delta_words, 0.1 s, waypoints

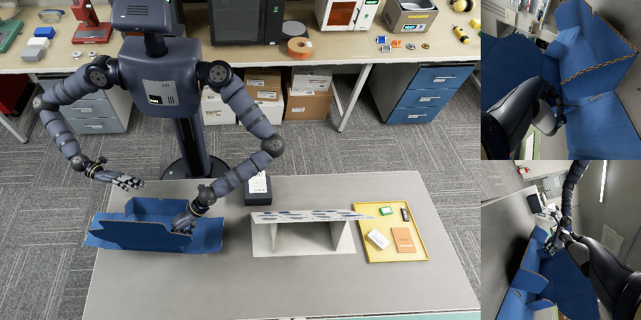R -467 1055 536, 43 64 -64, 88 -46 12, 29, tips 63 99 77, 26 139 102, 4 147 109, -17 137 106, -40 112 95. L -235 1144 398, -3 89 -46, 98 12 17, 0, tips 16 -36 105, 19 -51 107, 7 -45 63, -10 -43 55, -22 -42 51. Base. Camera 1186, 0 83 56, 100 0 0

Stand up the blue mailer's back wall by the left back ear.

R down 1 near 2 tipaway 1t493504498i501504496m500506493r499508492l501510491 L right 4 down 9 near 2 tipaway 0t507483490i503514492m500500500r501501501l501500500 B500500499
